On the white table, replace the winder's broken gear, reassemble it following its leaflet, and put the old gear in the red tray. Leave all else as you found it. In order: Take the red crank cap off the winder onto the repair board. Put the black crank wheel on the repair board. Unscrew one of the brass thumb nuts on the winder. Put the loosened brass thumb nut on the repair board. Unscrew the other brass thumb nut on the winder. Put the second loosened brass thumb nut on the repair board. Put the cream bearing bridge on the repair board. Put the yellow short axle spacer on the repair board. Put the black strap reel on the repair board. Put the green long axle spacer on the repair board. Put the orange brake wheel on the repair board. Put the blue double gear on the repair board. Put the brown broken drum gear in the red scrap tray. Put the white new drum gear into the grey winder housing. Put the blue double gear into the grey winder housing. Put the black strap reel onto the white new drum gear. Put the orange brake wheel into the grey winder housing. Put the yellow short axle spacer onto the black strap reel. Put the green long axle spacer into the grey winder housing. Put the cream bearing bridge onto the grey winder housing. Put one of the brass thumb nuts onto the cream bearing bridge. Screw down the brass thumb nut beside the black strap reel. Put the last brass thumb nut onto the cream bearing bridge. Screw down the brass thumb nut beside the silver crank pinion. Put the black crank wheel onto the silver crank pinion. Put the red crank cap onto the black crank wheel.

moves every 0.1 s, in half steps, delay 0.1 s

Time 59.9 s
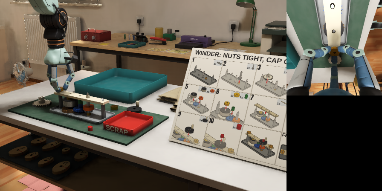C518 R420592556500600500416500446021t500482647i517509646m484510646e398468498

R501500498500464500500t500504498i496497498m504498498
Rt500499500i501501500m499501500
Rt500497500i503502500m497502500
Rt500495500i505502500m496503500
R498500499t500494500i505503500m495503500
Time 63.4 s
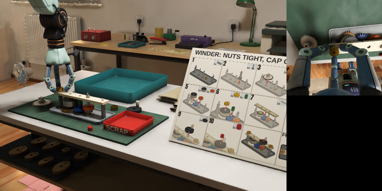C518 R420592556500600500526500403034t500475647i521513646m478513646e399468498

Rt500506500m504498500
Rt500506500i496498500m504497500
R500500500498500499500t500501499i496498500
Rt500500499i496498500m499500500
R500500500500500500500t500506497i495497497m505496497
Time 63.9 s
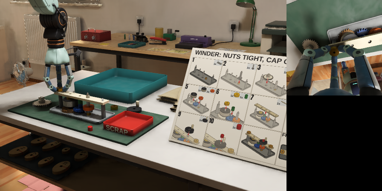C518 R420592556500600500521500402024t500480647i517510647m482511647e398468498

Rt500512496i489494494m511493494
Rt500512496m512493494
Ri490494495
Rt500510496
Ri490493495
hold
R500500500500496500500
R500500500500476500500t500509496i491493495m509493495
R500498500500450500500m509493496
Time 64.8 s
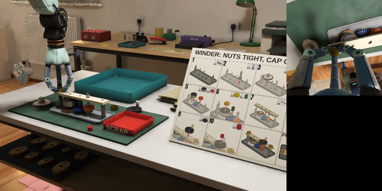C518 R420592556500600500528500404022t500482647i516510646m483510646e398468498

R500498500500420500500t500508497i492493496m509494496
R500500500500396500500i493493496
R501500498500386500500i492493495
R501498498500382500500t500509496i491492495m511494495
R500500500499386502500t500511495i490492494m511493494
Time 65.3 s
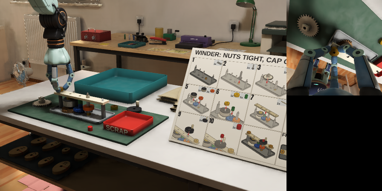C518 R420592556501600500590500456022t500481647i516510646m483510646e398468498

R500500500499384502500i489492494m512493494
R500498500502384501500
R500498500502382501500
R500500500500382500500i490491494
R500500500500386500500
